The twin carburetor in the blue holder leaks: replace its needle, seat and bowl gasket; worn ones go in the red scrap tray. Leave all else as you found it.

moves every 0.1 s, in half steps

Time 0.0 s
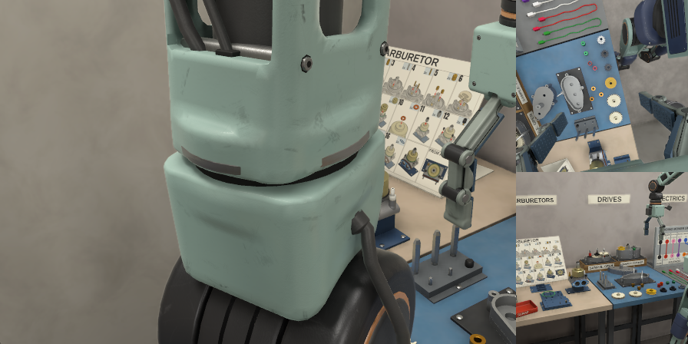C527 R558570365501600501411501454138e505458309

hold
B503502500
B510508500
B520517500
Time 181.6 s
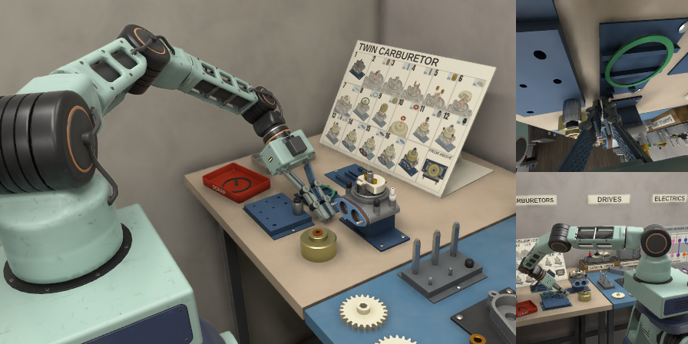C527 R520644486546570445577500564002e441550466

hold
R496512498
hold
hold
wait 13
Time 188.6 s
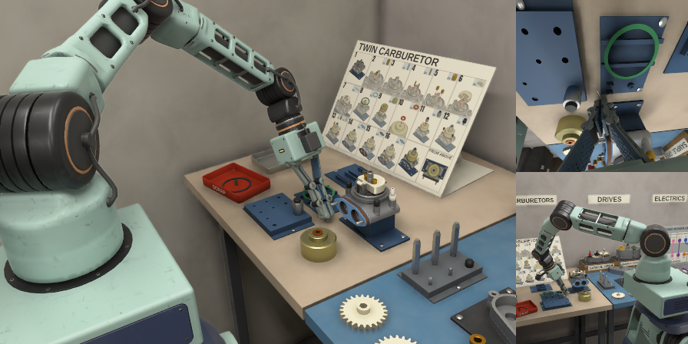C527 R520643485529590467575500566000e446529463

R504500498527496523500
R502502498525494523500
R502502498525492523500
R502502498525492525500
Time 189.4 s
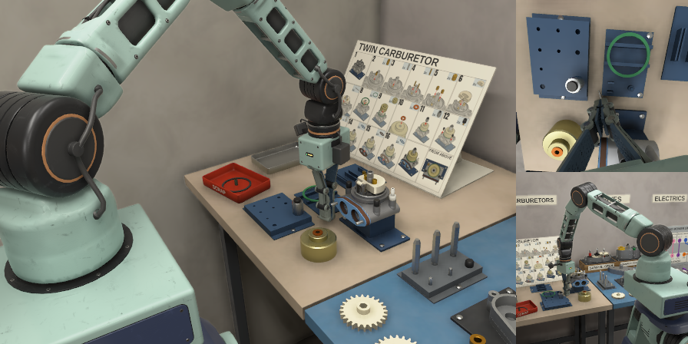C527 R522643484500600500568500573000e473510448

R498500502
hold
hold
hold
R502504500500502502500
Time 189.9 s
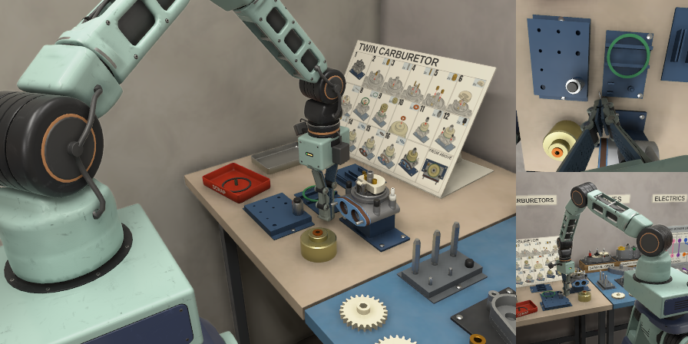C527 R521643484500600500569500573000e473510448

R502506500502506502500
R502508498
R500510498
R504508496
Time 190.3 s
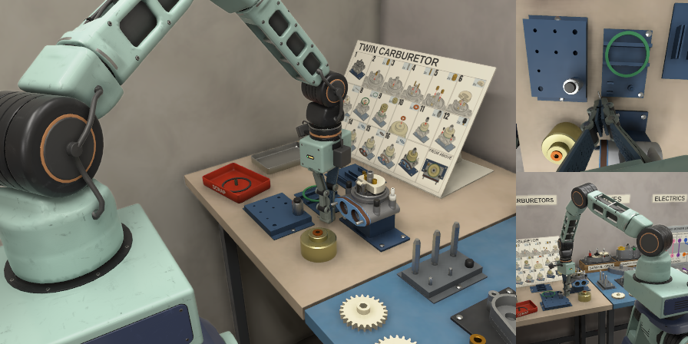C527 R522645484500600501570500571000e474511448

R505504493498500500494
R509504491
R509504491
R509504489
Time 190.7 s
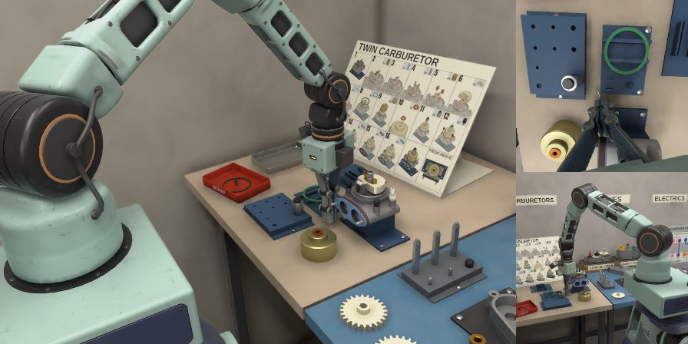C527 R523645483499600500570500571000e475511447

R509504491
hold
hold
R502504498
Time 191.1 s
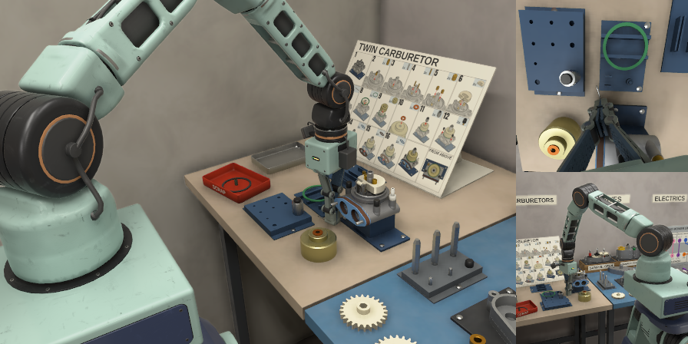C527 R524645482499600500570500571000e476511447

hold
hold
R500498498
R498494498
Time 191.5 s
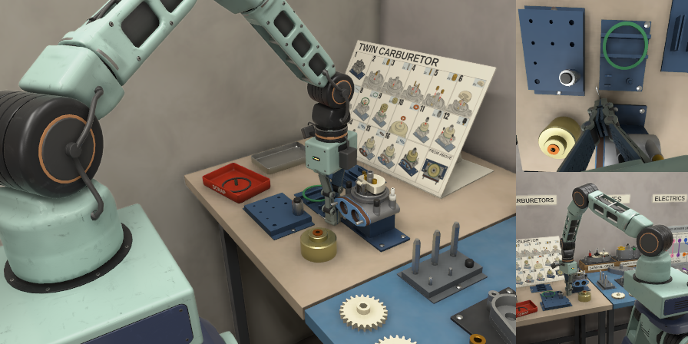C527 R524645481499600500570500571000e476511447

R492494503
R487498506
R485500508
R485500508
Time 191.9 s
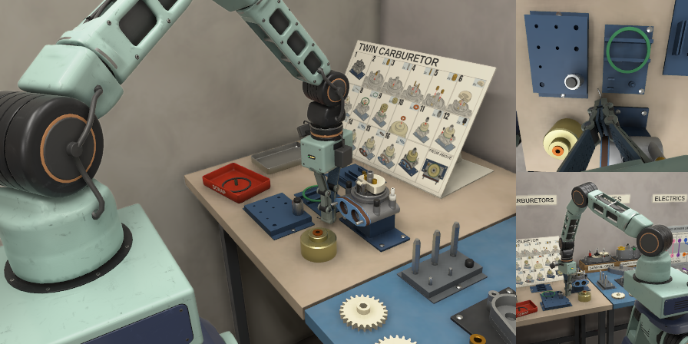C527 R522644482500600500570500571000e474510447

R491504505
R496508502
R500506500
hold
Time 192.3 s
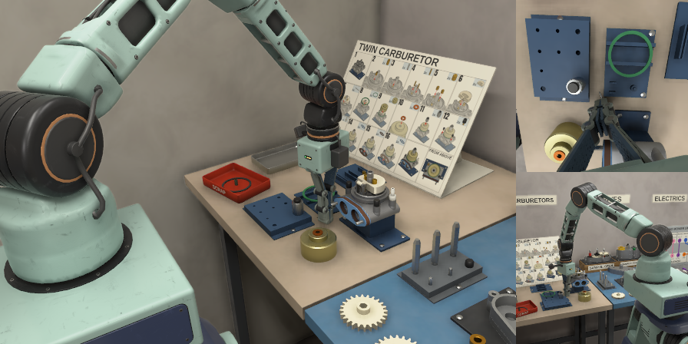C527 R521645483500600500570500571000e473510448

R504502496
R507502491
R509502489
R507502491
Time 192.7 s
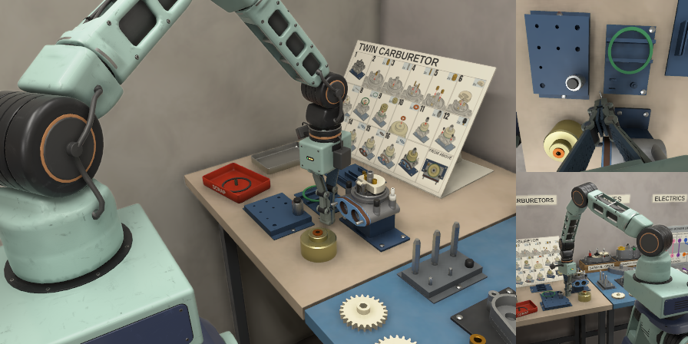C527 R522645482500600500570500571000e474510447

R507502493
R507502493
R505496493
R502492498
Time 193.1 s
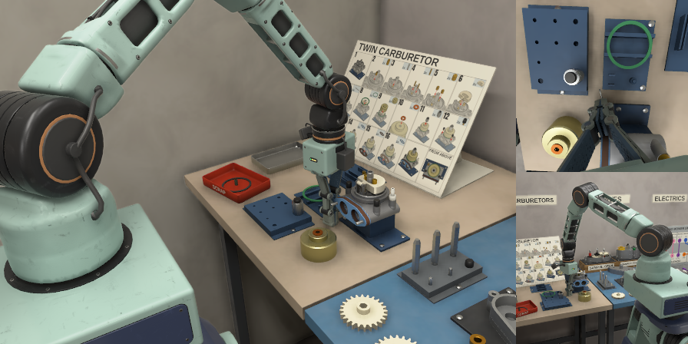C527 R523645480499600500570500571000e475510447

R502492500
R500496502
hold
hold
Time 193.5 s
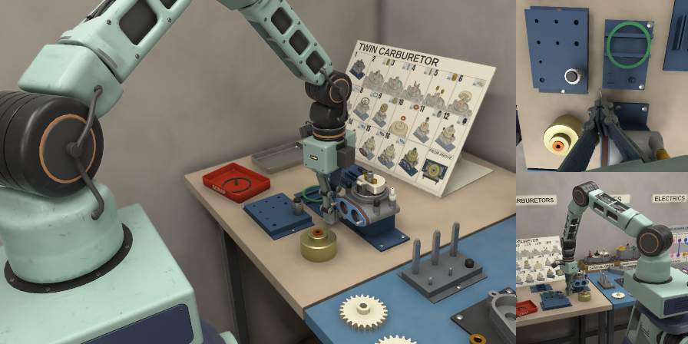C527 R523643480499600500570500571000e475509446

hold
hold
R498500504502500500510
R495500509502502500508
R495500511
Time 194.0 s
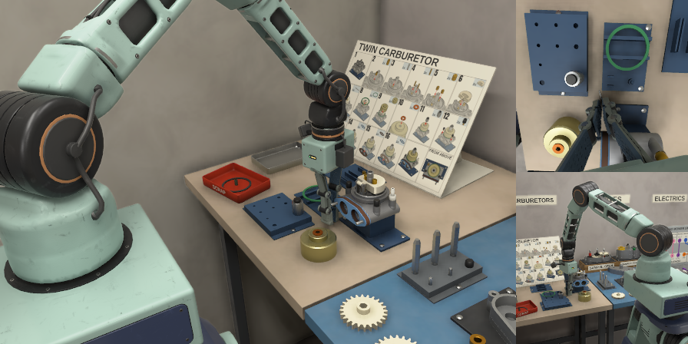C527 R523643482500600501571500570006e475509446

R495500511498502500500
R497500506
hold
R500502498
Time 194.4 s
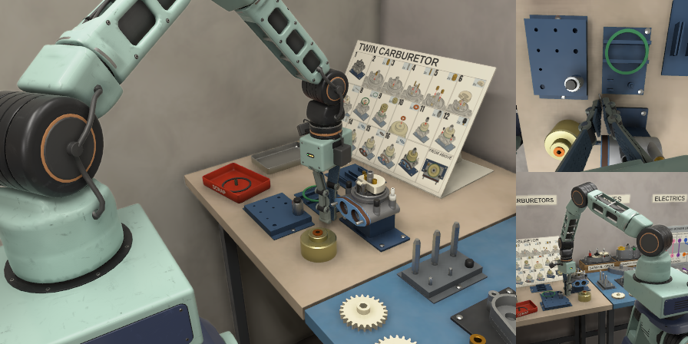C527 R522643483500600500571500570006e474510448

R500506500
R500508500
R502508500502496500500
R502504500502472500500
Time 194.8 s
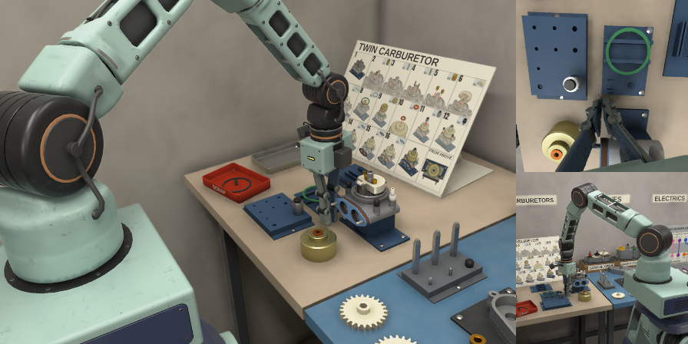C527 R522645483500600501569500573006e474511448

R502502500500446500500
R500502502500434500500
R500502502500436500500
R496502498500460502500
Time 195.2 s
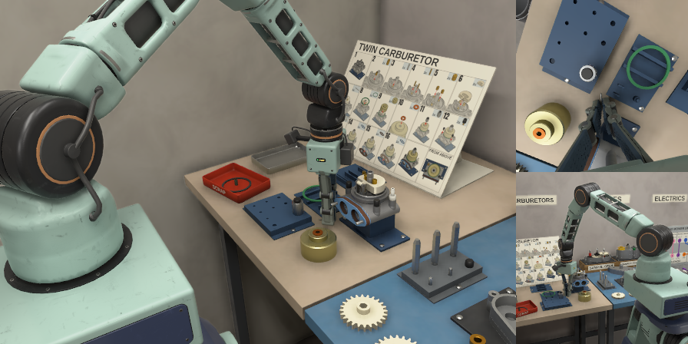C527 R522645483500600500530500595006e477510445

R493502495
R491502493
R489502491
R489502493
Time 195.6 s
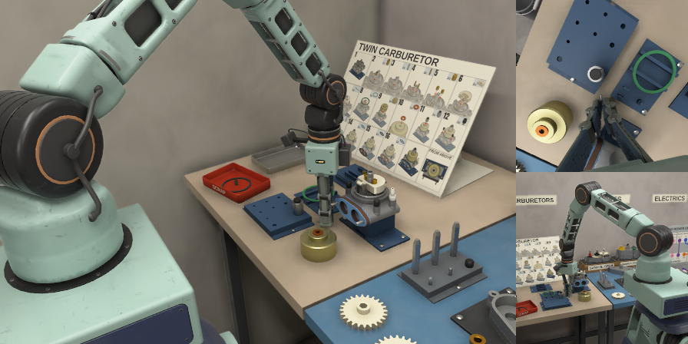C527 R521645481500600500528500596006e478509444

R491502493
hold
hold
hold
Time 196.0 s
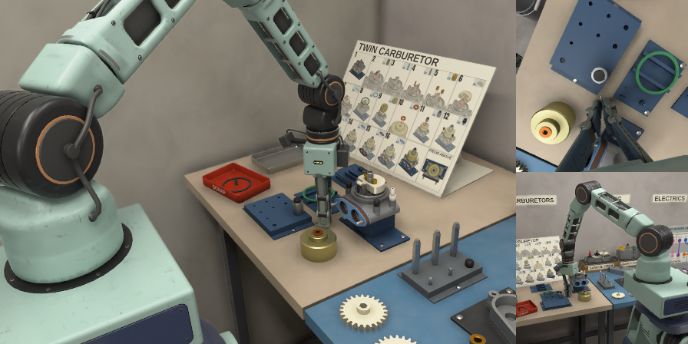C527 R520645481500600500528500596006e477508444

R498502500500500500500
hold
R498500500500494500500
R498500502500476500500
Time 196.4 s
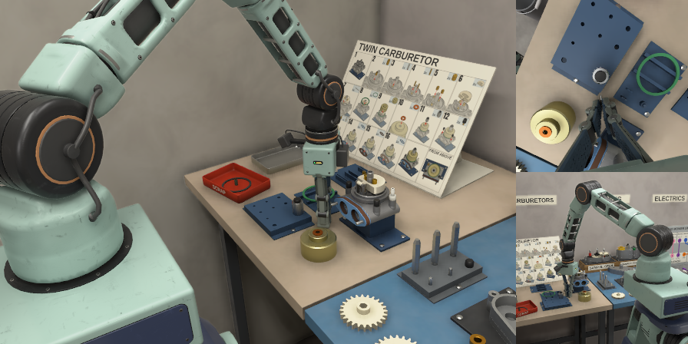C527 R520645481500600500524500597006e477508444

R498502502500462500500
R498500504500456500500
R498500502500466502500
R500500498500494500500
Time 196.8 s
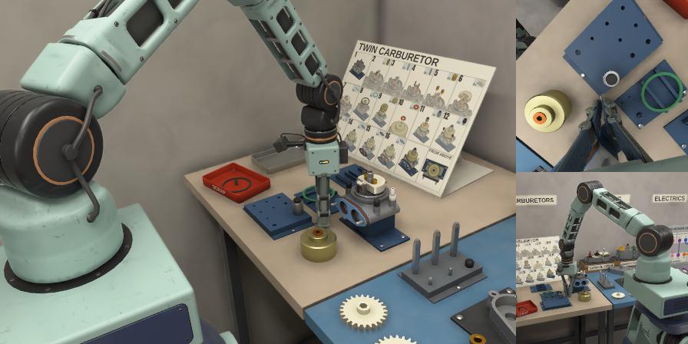C527 R519645481500600500498500600006e479507442

R499502492500514500500
R499500490500522500500
R499500490498524500500
R499502490498526500500
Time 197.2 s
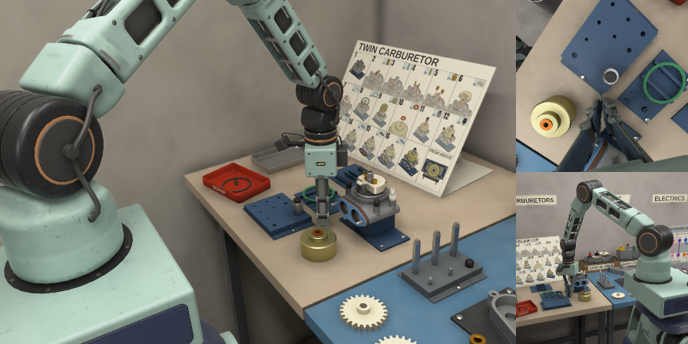C527 R519645479500600500515500599006e478507443

R499502492500524500500
hold
hold
hold
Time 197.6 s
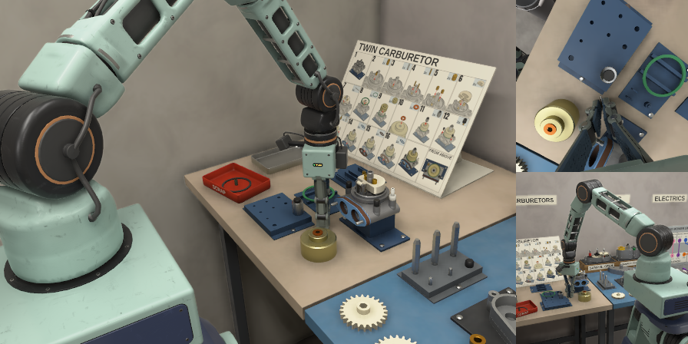C527 R519645479500600500523500597006e478506443

hold
hold
R499500494500516500500
R496500486500534500500
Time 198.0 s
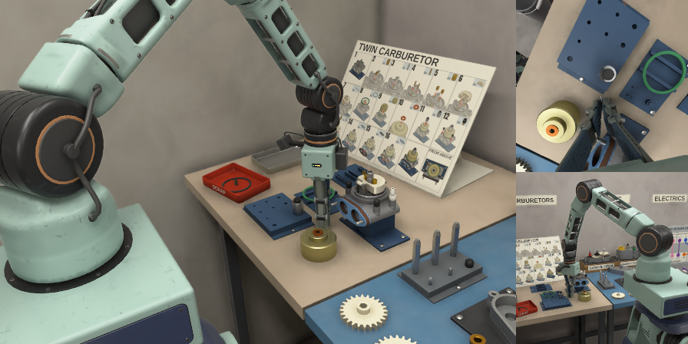C527 R519645477500600501531500595006e477506443

R492500487498552500500e488494503
R491500491498566500500
R491502493500574500500
R487500493500574498500
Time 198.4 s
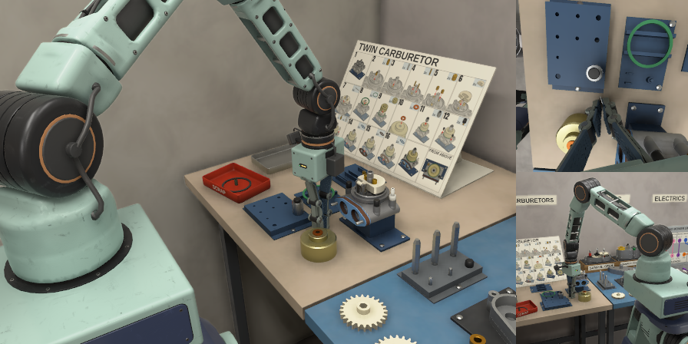C527 R517645475500600501572500569006e474505445

R485502492498564500500
R485500492500552500500
R483500488500528500500
R478500486
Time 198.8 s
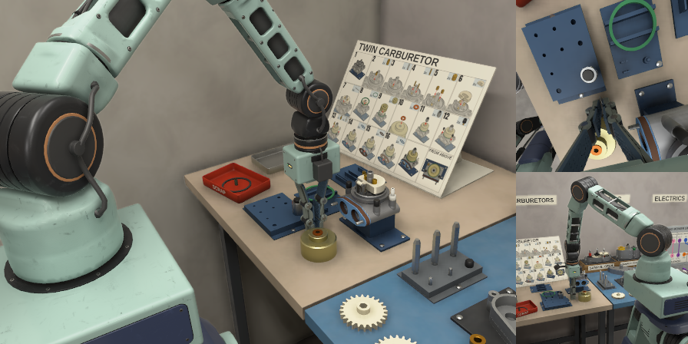C527 R513645473500600501590500543006e469505447

R474500487
R472500485500498500500
R472500483500496500500
R472500485
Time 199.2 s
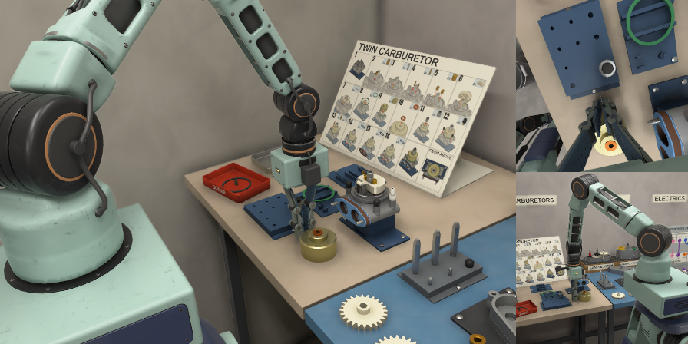C527 R507645470500600501589500545006e467501446

R472500487500496500500
R474500487
R483500492
R494500499
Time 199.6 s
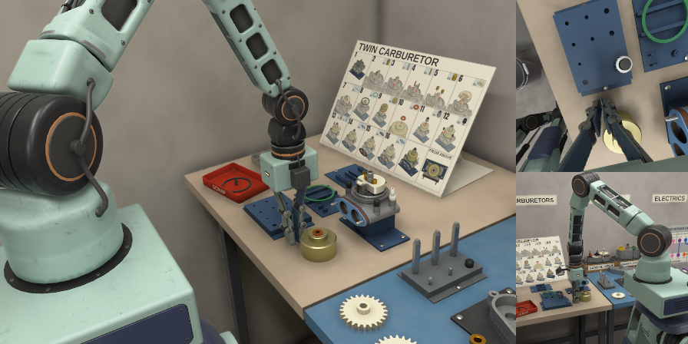C527 R503645468500600501589499546006e465499445

hold
hold
hold
hold
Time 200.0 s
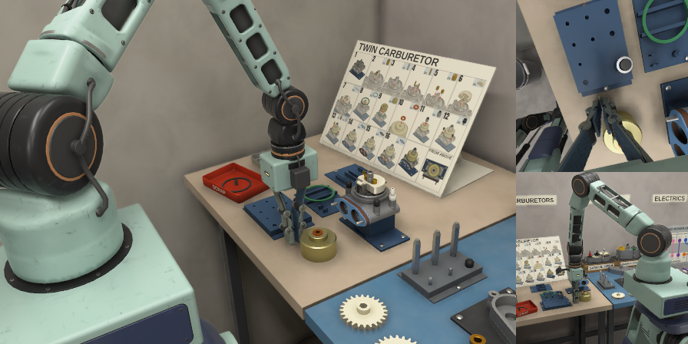C527 R503645468500600501589500546006e465499445

hold
R487500493
R476500487
R470500485
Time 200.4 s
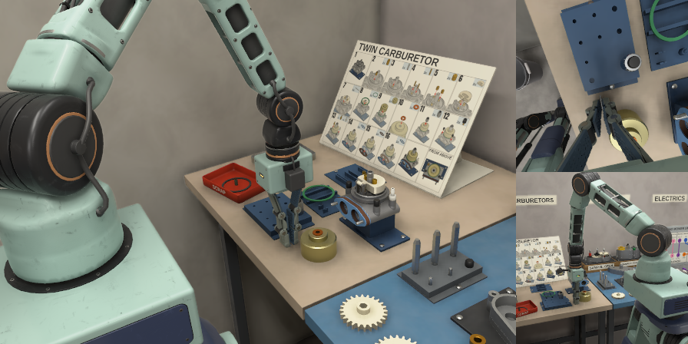C527 R500645466500600501589500546006e465498444

R472500485
R472500485
R472500485
R470500485
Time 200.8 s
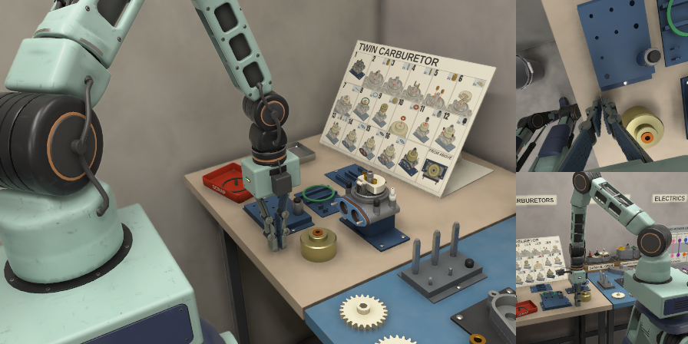C527 R493645463500600501589500546006e463496443

R470500485
R472500485
R474500487
R483500490
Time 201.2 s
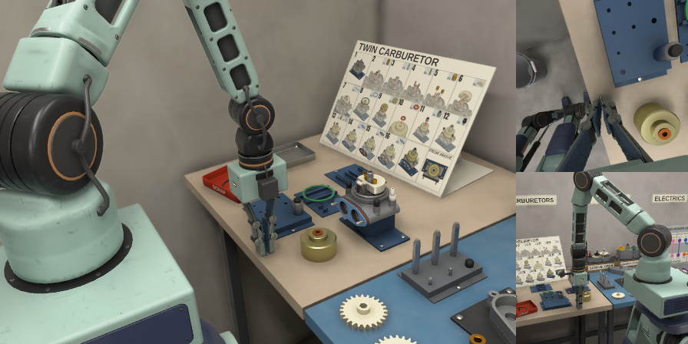C527 R487645460500600501589500546006e461493442

hold
hold
hold
hold
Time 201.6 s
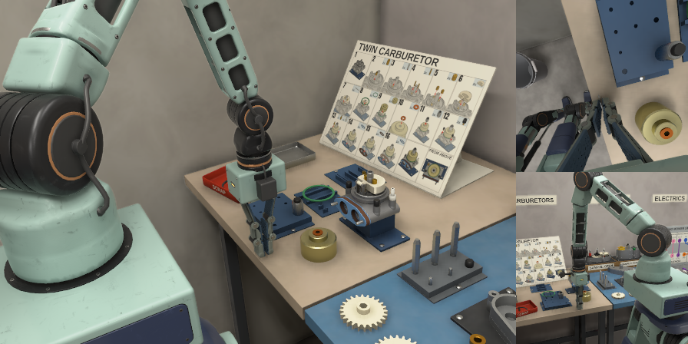C527 R487645459500600501589500546006e461493442

R496500502498524500500
R493500505498550500500
R492502503500572498500
R492502501500588498500
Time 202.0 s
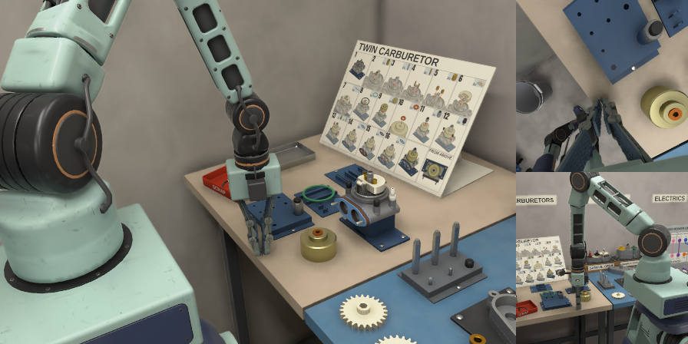C527 R486645460500600500600500506006e457494445

R492502499500592500500e470508516
R494500501500582500500e473506511
R498500500500550500500
hold
